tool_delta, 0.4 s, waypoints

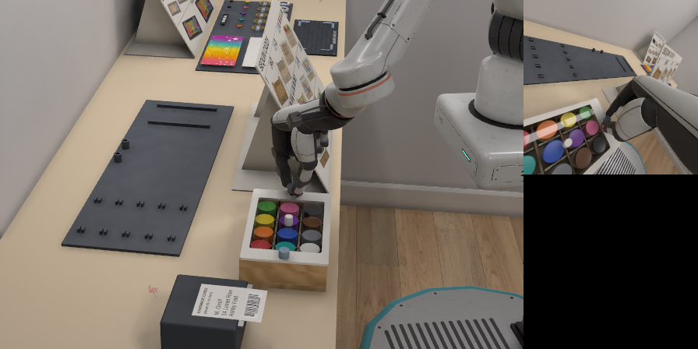R 75 775 1368, -3 100 3, -52 -4 85, 2, tips 22 50 176, 23 83 178, 10 64 89, -14 61 80, -31 60 72. Base. Camera 859, 1 49 87, 100 -2 0

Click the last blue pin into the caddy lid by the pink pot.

R499500504500500500498t502516495i502484495m500500500r500500500l501500500 B500500500
